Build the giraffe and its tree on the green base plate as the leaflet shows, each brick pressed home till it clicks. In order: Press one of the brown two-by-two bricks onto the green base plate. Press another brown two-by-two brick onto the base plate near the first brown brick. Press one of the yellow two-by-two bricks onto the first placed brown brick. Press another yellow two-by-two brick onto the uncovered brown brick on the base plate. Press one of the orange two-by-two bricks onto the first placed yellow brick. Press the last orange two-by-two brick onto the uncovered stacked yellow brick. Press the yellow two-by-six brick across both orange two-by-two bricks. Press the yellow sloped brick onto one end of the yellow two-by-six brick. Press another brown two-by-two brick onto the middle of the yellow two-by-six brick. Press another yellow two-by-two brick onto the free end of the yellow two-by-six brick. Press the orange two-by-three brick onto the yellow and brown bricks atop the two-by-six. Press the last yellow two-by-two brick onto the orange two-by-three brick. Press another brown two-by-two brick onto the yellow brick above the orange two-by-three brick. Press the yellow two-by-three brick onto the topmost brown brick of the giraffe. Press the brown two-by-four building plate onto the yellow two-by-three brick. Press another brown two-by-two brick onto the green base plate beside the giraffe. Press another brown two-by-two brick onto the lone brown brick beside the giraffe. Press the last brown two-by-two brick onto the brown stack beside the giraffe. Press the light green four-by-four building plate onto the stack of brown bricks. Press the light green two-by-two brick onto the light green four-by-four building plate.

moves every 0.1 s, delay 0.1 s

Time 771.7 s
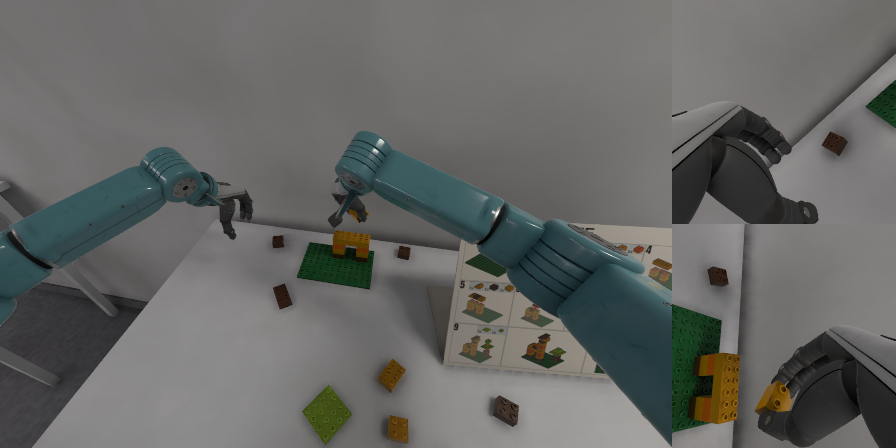C542 R510594368538591518446506584026t515526624i521566625m504566625e564560299 L441604370499600500479500402056t515489624i521418626m504418626e391562288 E502542

R503505505500510506500
R503505505500511507500
R503505505500512508500
R503506504500512507500e500502500
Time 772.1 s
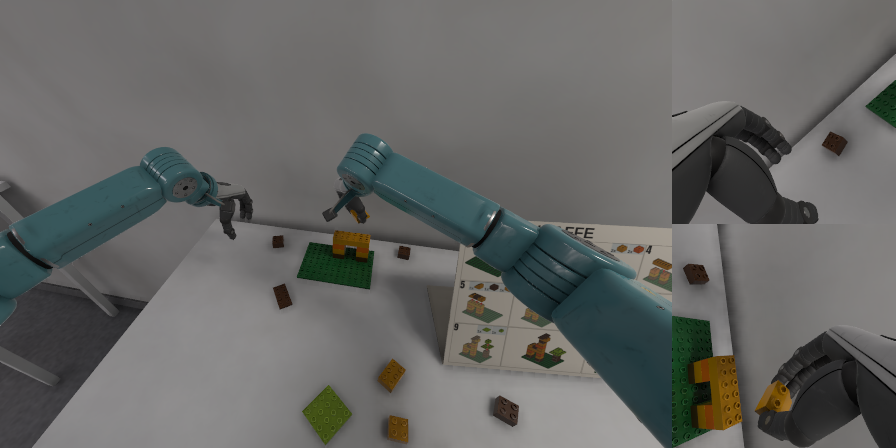C542 R510597370531594512461501592026t515526624i521566625m504566625e563562298 L441604370499600500479500402056t515489624i521418626m504418626e391562288 E502542

R503506504500511506500
R504506504500510506500
R503507503499510507500
R504508504499511507500
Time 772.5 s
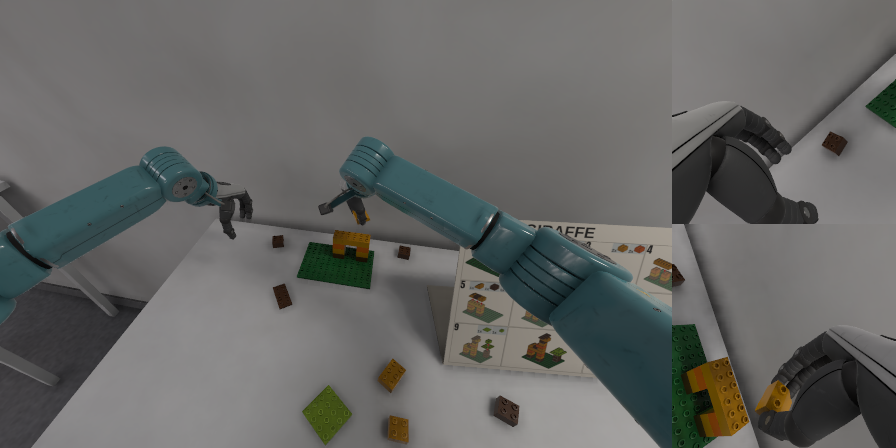C542 R511599371524597508475498597026t515526624i521566625m504566625e562563298 L441604369499600500479500402056t515489624i521418626m504418626e391562288 E502542

R504508504500512507500
R504509503500511506500
R504508503500510506500
R503508503499510506500t504532487i499479492m500488495
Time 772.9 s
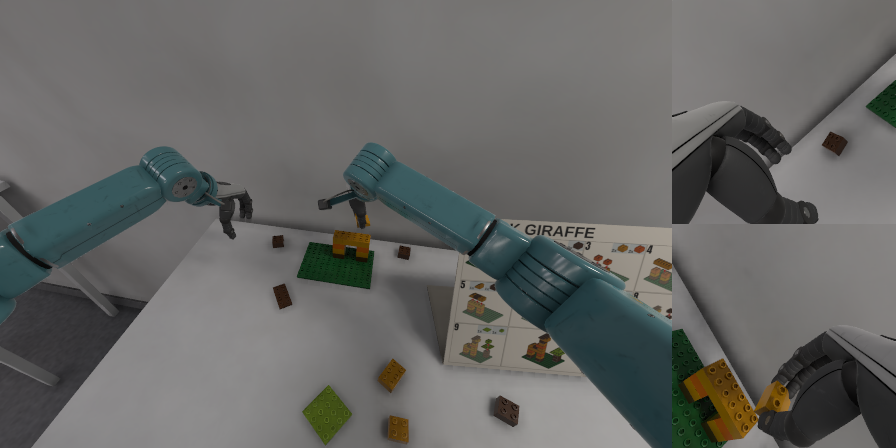C542 R513603372514599503493498600026t515526624i521566625m504566625e562565297 L441604369499600500479500402056t515489624i521418626m504418626e391562288 E502542

R503509502499510505500
R504510502499511505500
R504510502500512506500
R504509502500510506500
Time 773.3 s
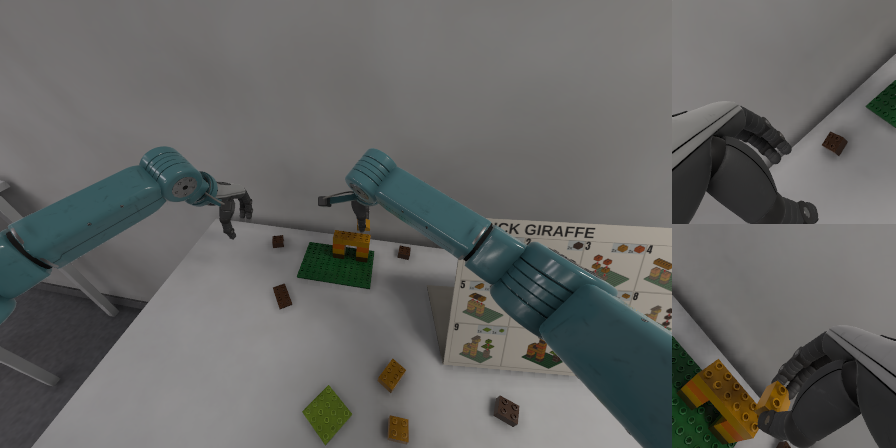C542 R514606373507600501506498600025t515526624i521566625m503566625e560567296 L441604369499600500479500402056t515489624i521418626m504418626e391562288 E502542

R503508501500507504500
R502504501500504502500
R500501500
hold
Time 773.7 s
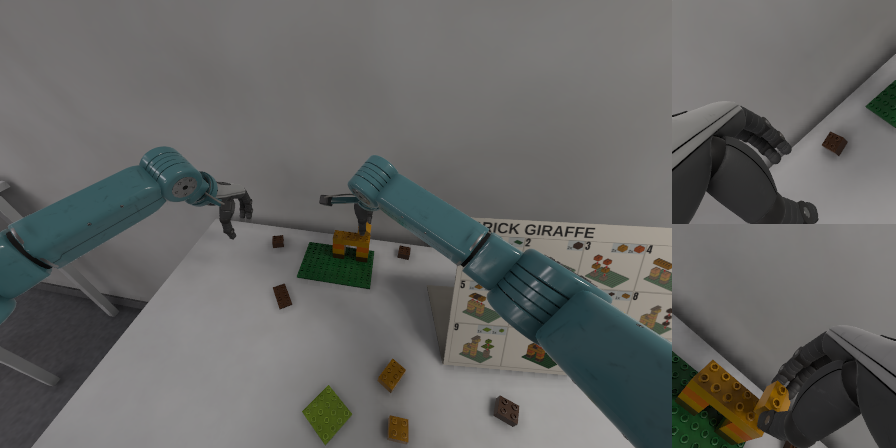C542 R515610374500600500520500598025t515526624i521566625m503566625e560569295 L441604369499600500479500402056t515489624i521418626m504418626e391562288 E502542

hold
hold
R500506500501499498500
R500512499502498496500
R500513499
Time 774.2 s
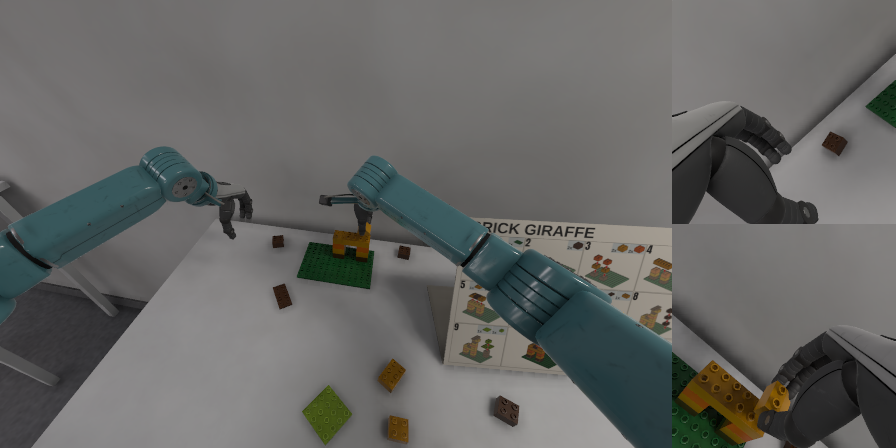C542 R515610374500600501520499598025t515526624i521566625m503566625e560570295 L441604369499600500479500402056t515489624i521418626m504418626e391562288 E502542

R500510499
R500508500
R500507500
R501506500
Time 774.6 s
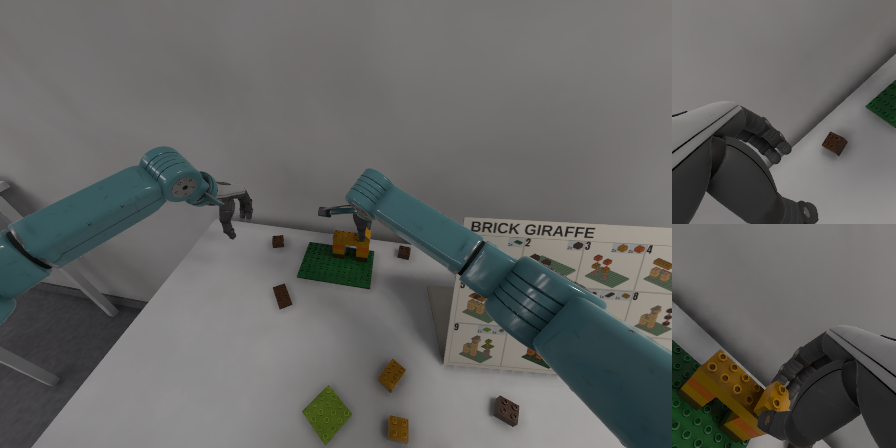C542 R515615374503600502518497598025t515526624i521566625m503566625e559572294 L441604369499600500479500402056t515489624i521418626m504418626e391562288 E502542

R501508499
R502511499
R502513498
R503511498
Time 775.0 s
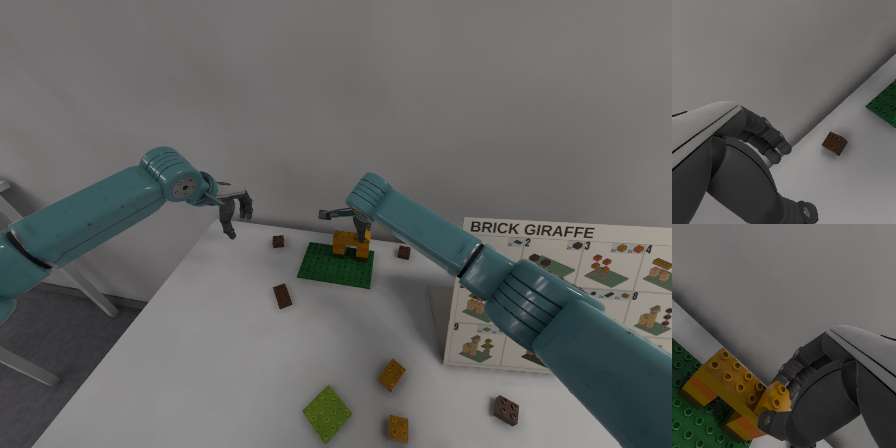C542 R515617374503600503518497598025t515526624i521566625m503566625e559572294 L441604370499600500479500402056t515489624i521418626m504418626e391562289 E502542

Rt502532488i499479493
hold
hold
R501505499t501517496i500489497m501494498 L506498488500505501500t500503500i500497500m500497500
R500500500t501500500i501500500m500499500 L512497475499510501500
